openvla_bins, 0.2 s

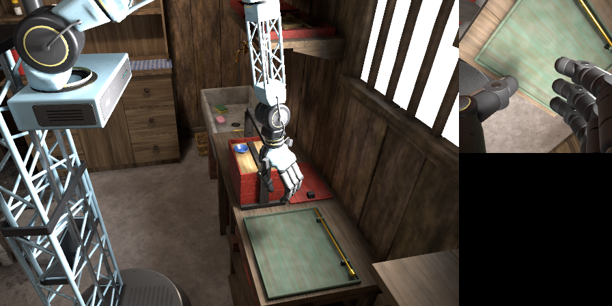R 168 125 1108, 15 87 47, 76 21 -62, 44, tips 0 -35 176, 30 32 178, 0 33 178, -30 33 178. Base. Camera 937, -1 -83 -56

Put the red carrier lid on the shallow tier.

160 133 142 139 141 150 74 128 128 128 128 128 128 128 128 128 128 128 128 128 128 128
